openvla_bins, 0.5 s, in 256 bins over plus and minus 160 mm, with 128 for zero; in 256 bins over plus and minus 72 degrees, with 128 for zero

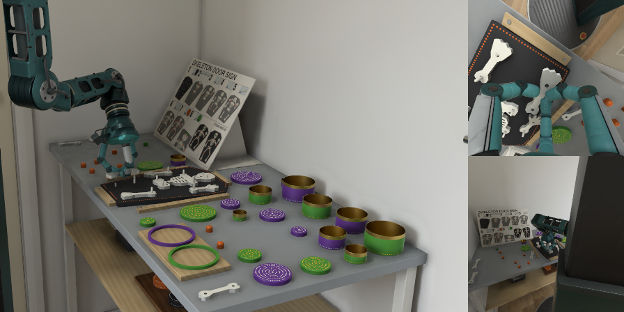R -300 49 1637, -3 95 30, -52 -27 81, 8, tips 0 -20 137, 7 4 137, -8 4 137. Base. Camera 593, 4 -95 -30

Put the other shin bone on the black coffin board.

127 135 131 128 128 128 0 128 128 128 128 128 128 128 128 128 128 128 128
